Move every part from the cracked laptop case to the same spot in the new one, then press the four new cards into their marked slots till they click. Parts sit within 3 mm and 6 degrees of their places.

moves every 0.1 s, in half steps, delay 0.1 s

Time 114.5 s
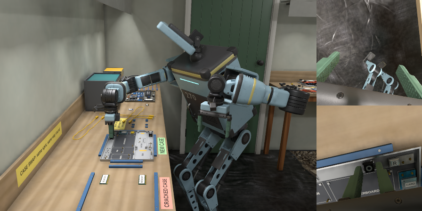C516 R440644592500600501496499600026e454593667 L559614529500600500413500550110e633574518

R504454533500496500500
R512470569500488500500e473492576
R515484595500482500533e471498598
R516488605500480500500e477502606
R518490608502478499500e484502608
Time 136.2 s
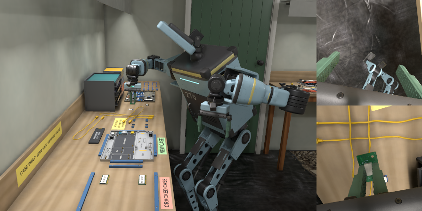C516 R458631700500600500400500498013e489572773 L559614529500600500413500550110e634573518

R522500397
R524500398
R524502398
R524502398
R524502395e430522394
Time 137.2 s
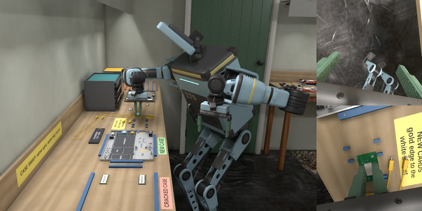C516 R470632644500600501400500497013e449587720 L559614529500600500413500550110e633574518

R521504395
R520506397499498498500e500502392
R518506398e507498397
R518506398e515500398
R515508398e520500404
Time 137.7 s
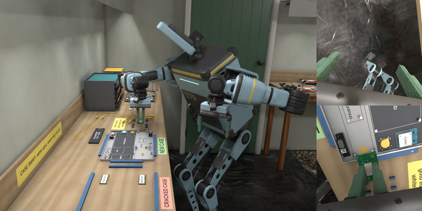C516 R476633615501600501400501497013e447589689 L559614529500600500413500550110e633574518

R512508400
R509510406500500500500
R508516423
R506524445
R502526472
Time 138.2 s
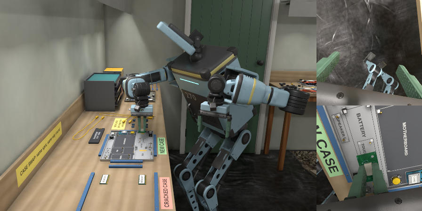C516 R480637591501600501400501497013e455589664 L559614529500600500413500550110e633574518

R499522490
R499512498
hold
hold
R498510501
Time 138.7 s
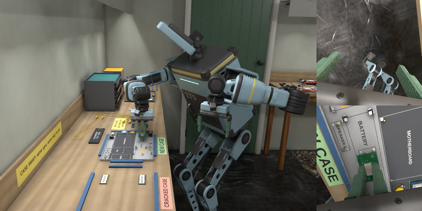C516 R480641588500600501400500497013e457592661 L559614529500600500413500550110e633574518

R498520501
R500522500
R500518500
R500516500
R500514500
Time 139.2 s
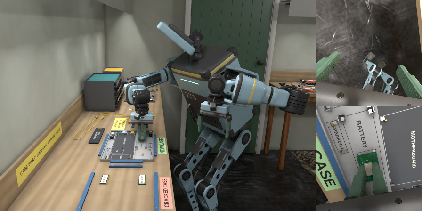C516 R480645588500600501400500497013e457594662 L559614529500600500413500550110e633574518

R500512500
R500510500
R500506500
hold
hold
R500500500498500501510
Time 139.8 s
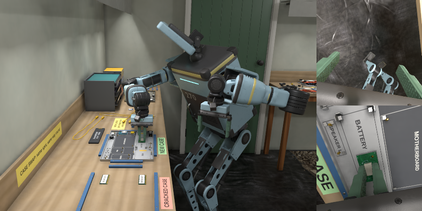C516 R480648588500600501400500497013e457595662 L559614529500600500413500550110e633574518

R500500500498500501509
hold
hold
R500494500
R500482500
R497466503
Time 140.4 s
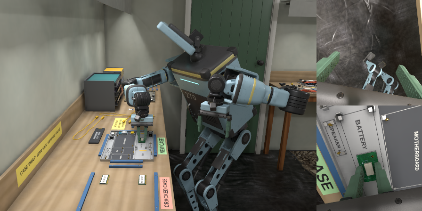C516 R480647588500600500400500497022e457595662 L559614529500600500413500550110e633574518

R495454507
R485456531500506500500e481472527
R468470564502514499500
R456482590502520499493
R452488598500520500500
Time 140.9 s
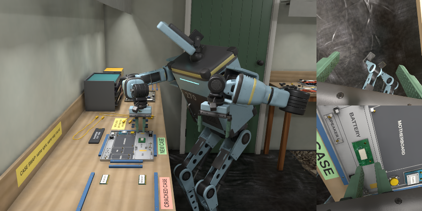C516 R476637596500600500400500502022e453590669 L559614529500600500413500550110e633574518

R457490600500520500500
R464490599500522500500
R469492603502522499500e489490604
R470492604502520499500
R473490604500520500500
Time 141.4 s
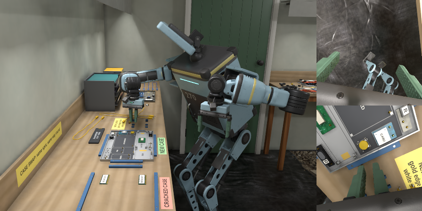C516 R465634623500600500402500522015e447590698 L559614529500600500413500550110e634574518

R477492606501522502500
R483492606503522500500
R486492607502520499500
R489494607500522500500
R491494607500522500500e551472612
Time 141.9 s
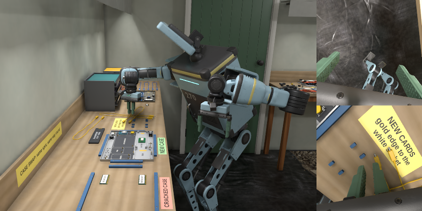C516 R459632652500600500409500541015e452587729 L559614529500600500413500550110e633574518

R493494609502520499500
R496494609502520499500
R497496608500522500500
R499498606500522500500
R501498609500520500500
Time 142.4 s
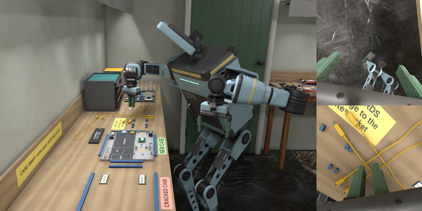C516 R457631682500600500419500559015e470579758 L559614529500600500413500550110e633574518

R501496609502520499500
R501496609503522500500
R501500609501522502500e608468550
R503500608500520500500
R501500609500520500500
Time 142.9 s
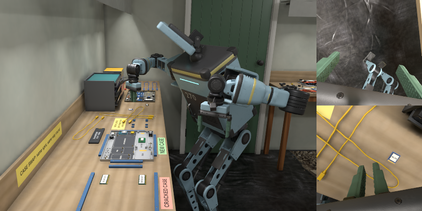C516 R458630712500600500433500574015e498569777 L559614529500600500413500550110e633574518

R503500611502522499500
R501500609502522499500e578484512
R500502608500522500500e569490507
R498502609501522502500e561492503
R496502609501520502500e548494501
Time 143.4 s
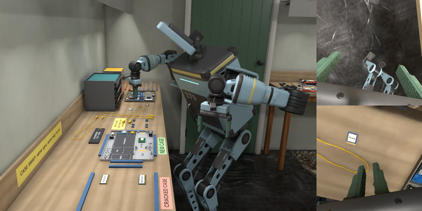C516 R458630742501600499449501586015e522563782 L559614529500600500413500550110e633574518

R494504607500520500500e534498500
R494504607500522500500e520496499
R490504608502522499500e511502501
R487504608503520500500e498506501
R485506605501520502500e488510502
